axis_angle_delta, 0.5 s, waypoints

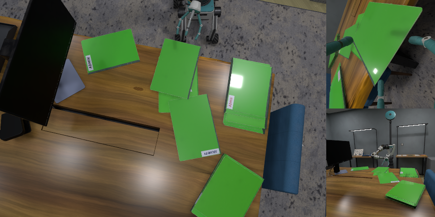R 621 -192 60, 84 -30 -46, -43 15 -89, 126, tips 0 -69 199, 61 35 199, -60 35 199. Base. Camera 1441 -369 1418, -25 1 -97, 3 100 1

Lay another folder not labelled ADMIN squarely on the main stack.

position: -0.1 -1.1 -4.6; rotation: -0.30 -0.89 0.34 8.9; gripper: 9.8; thumb: 0.0 1.5 0.0; index: -1.3 -0.7 0.0; middle: 1.3 -0.9 0.0
